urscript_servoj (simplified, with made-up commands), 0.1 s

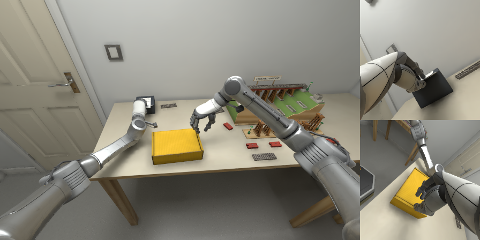R joints 50 39 -34 99 90 -84 -40, 625 -115 993, 0 3 -100, -10 99 3, 20, tips 16 33 134, 25 69 135, 7 69 135, -11 69 131. L joints 44 25 -50 51 -62 -37 120, 890 198 930, 79 8 -60, -60 -6 -80, 4, tips 17 -40 134, 25 -60 135, 6 -60 135, -11 -57 132. Torso joints 774. Base. Camera 141 -2 1480, 75 -2 -66, -2 -100 0
right: servoj([0.8740, 0.6844, -0.5894, 1.7302, 1.5702, -1.4726, -0.7050])
right: rq_move(207)
right: set_thumb([0.016, 0.033, 0.134])
right: set_index([0.025, 0.069, 0.135])
right: set_middle([0.007, 0.069, 0.135])
right: set_ring([-0.011, 0.069, 0.131])
left: servoj([0.7746, 0.4409, -0.8722, 0.8943, -1.0784, -0.6400, 2.0888])
left: rq_move(246)
left: set_thumb([0.017, -0.040, 0.134])
left: set_index([0.025, -0.060, 0.135])
left: set_middle([0.006, -0.060, 0.135])
left: set_ring([-0.011, -0.057, 0.132])
set_torso([0.774])
set_base([0.000, 0.000, 0.0000])

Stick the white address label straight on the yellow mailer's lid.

right: servoj([0.8748, 0.6837, -0.5896, 1.7279, 1.5705, -1.4729, -0.7061])
right: rq_move(206)
right: set_index([0.025, 0.068, 0.135])
right: set_middle([0.007, 0.069, 0.136])
left: servoj([0.7762, 0.4385, -0.8735, 0.8870, -1.0788, -0.6369, 2.0927])
left: rq_move(255)
left: set_thumb([0.018, -0.055, 0.129])
left: set_index([0.023, -0.053, 0.132])
left: set_middle([0.006, -0.055, 0.134])
left: set_ring([-0.011, -0.054, 0.131])
